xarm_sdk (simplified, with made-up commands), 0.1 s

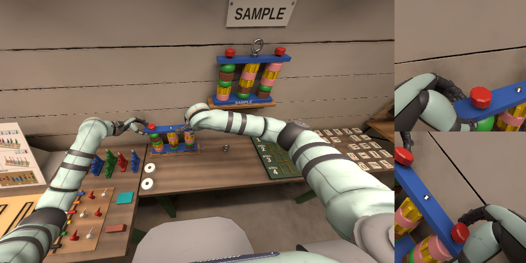R 519 -17 193, 14 2 -99, 97 18 14, 79, tips 13 -6 104, 20 83 105, 6 87 105. L 536 185 179, 0 -70 -72, -100 0 0, 31, tips 13 -17 104, 18 -60 105, 4 -61 105. Base. Head -6 46. Camera 90 -8 633, 67 -7 -74, -10 -99 0
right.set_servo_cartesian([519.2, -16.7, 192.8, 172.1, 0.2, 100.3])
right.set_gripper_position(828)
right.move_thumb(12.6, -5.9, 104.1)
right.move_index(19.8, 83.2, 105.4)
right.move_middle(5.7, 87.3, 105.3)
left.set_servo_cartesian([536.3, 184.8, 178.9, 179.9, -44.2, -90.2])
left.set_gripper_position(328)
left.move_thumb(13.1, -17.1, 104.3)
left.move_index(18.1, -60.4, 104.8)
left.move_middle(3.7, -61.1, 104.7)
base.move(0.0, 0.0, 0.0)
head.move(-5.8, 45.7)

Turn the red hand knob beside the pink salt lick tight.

right.set_servo_cartesian([523.5, -16.1, 194.2, 173.4, 0.4, 103.7])
right.set_gripper_position(578)
right.move_thumb(12.6, 7.7, 104.5)
right.move_index(19.8, 71.3, 105.2)
right.move_middle(5.7, 75.0, 105.4)
left.set_servo_cartesian([536.4, 185.2, 178.7, 179.9, -44.2, -90.2])
left.set_gripper_position(173)
left.move_thumb(13.1, -32.1, 100.3)
left.move_index(17.1, -50.4, 102.8)
left.move_middle(3.7, -57.1, 103.7)
base.move(0.1, -0.1, 0.0)
